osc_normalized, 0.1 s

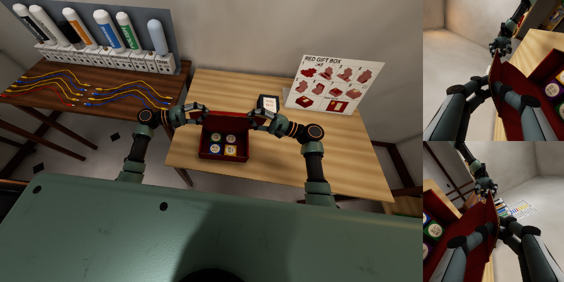R 491 -109 267, 26 97 0, 36 -10 93, 0, tips 0 -7 145, 12 11 147, -12 5 145. L 490 77 267, 26 -97 1, -36 -10 -93, 0, tips 0 7 145, 12 -10 147, -12 -4 146. Base. Camera 117 7 738, 46 5 -89, 12 -99 0

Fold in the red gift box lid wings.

[-0.031, 0.001, -0.046, -0.054, -0.206, 0.004, 1.00, 0.000, 0.000, 0.000, 0.000, 0.000, 0.000, 0.000, 0.000, 0.000, -0.035, -0.003, -0.046, 0.061, -0.198, 0.010, 1.00, 0.000, 0.000, 0.000, 0.000, 0.000, 0.000, 0.000, 0.000, 0.000, 0.000, 0.000, 0.000]
